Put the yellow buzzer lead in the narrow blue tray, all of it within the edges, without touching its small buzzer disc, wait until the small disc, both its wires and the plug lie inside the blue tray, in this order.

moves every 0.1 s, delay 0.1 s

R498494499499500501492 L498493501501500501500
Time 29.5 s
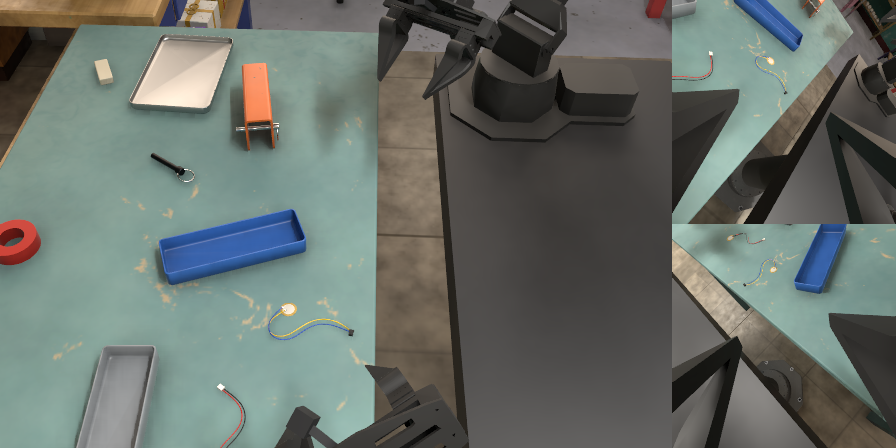C547 R521630425454562436421503561066 L500632320482554582585466541066

R495493491499498501500
R490492480499496501485
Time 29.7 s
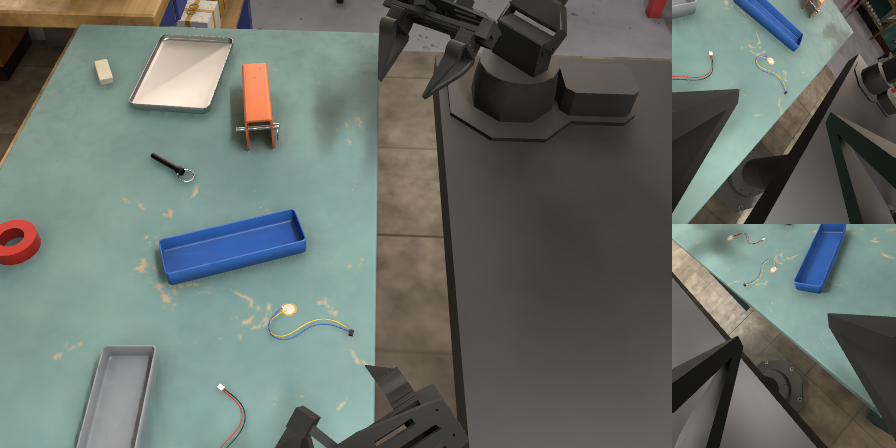C547 R521630424454562436421503561058 L500632320482554582585466541066

R484491465499492501500
R480492451499489502491
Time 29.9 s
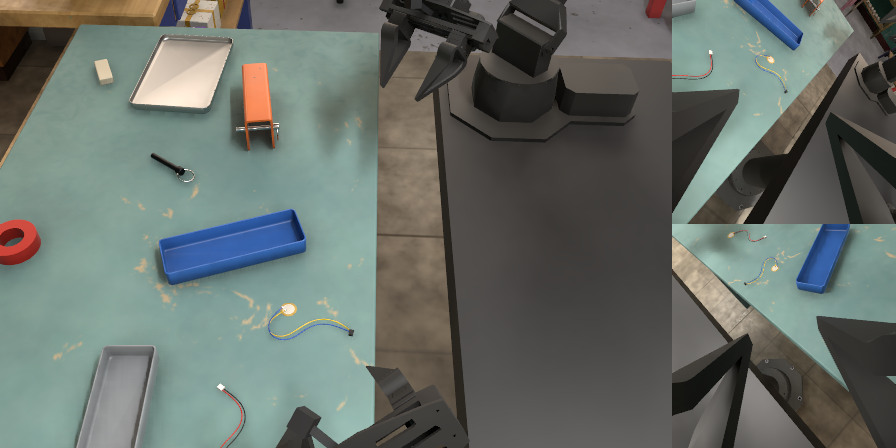C547 R519631422456563436419504559050 L501632320482554582585466541066

R478497441499487501500
R477502434499487501492
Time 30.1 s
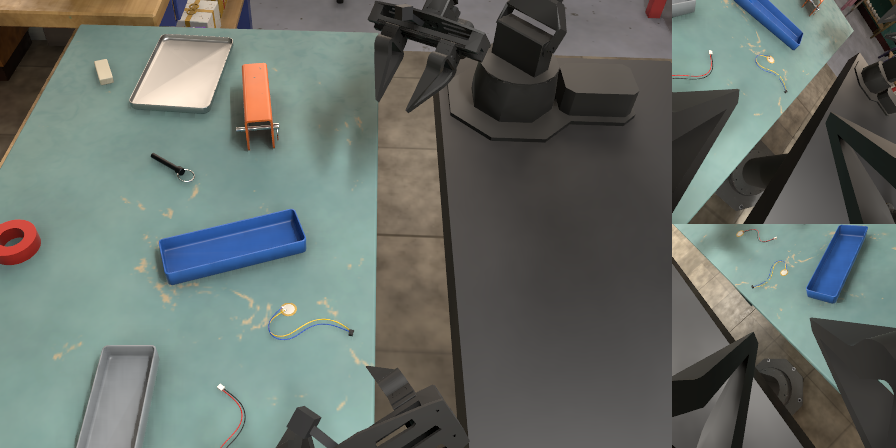C547 R517631415460563434415503553041 L501632320482554582585466541066

R478508430500487501500
R480513429500487501491
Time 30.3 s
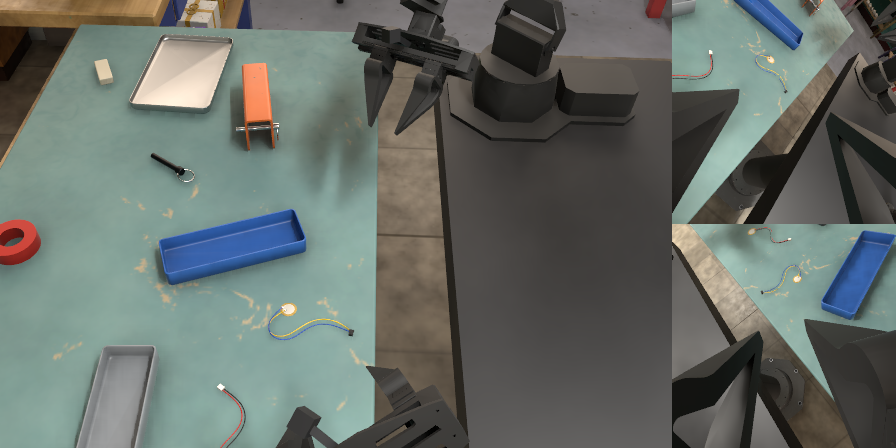C547 R513633405466564431412503547033 L501632320482554582585466541066

R484520430500488501500
R487526432500489501500
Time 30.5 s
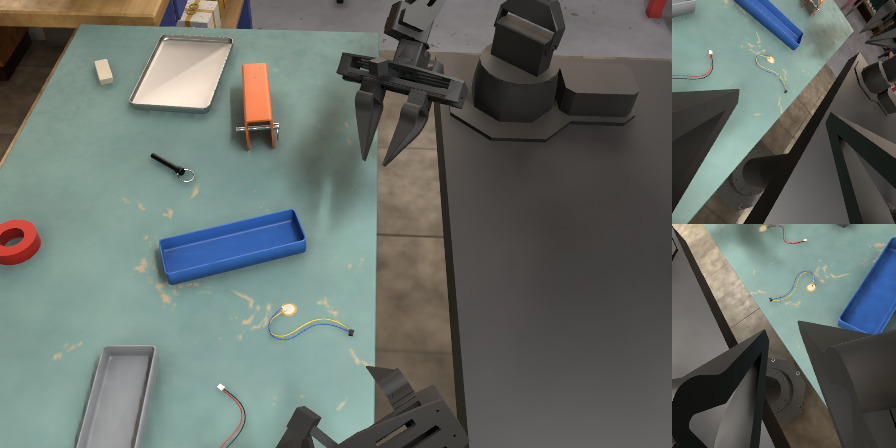C547 R510637394471565430408502540024 L501632320482554582585466541066

R490529437500490501500
R492528443500492502500
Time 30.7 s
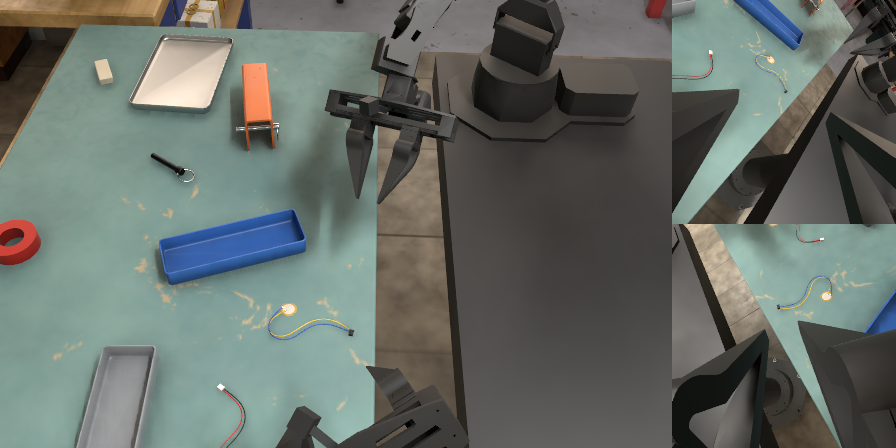C547 R509643384475566429406501534024 L501632320482554582585466541066

R494523453499494502500
R495516464499496502500
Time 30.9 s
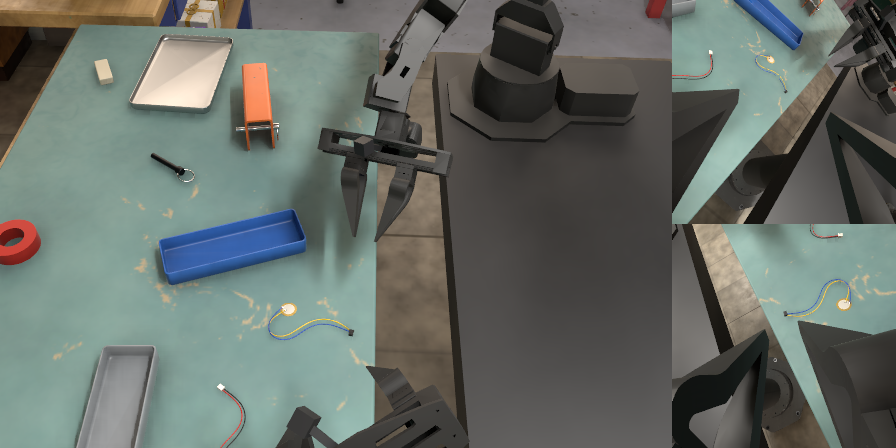C547 R508649376479567429404501529024 L501632320482554582585466541066

R497507475
R497499484498499501500
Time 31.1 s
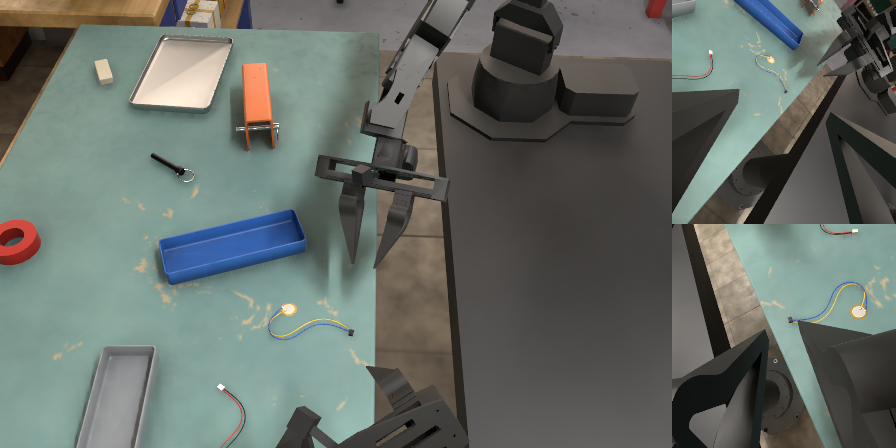C547 R508653371480568429404500527024 L501632320482554582585466541066

hold
hold
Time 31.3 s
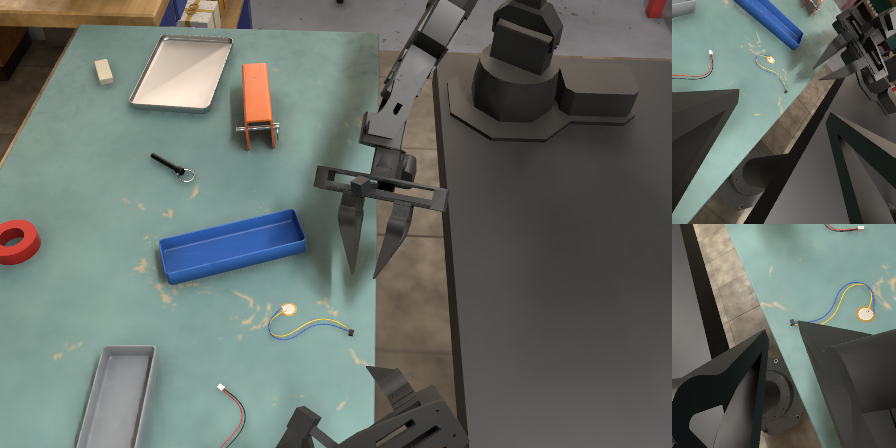C547 R507654370481568429404501527024 L501632320482554582585466541066

R498491493498499502500
R495496488
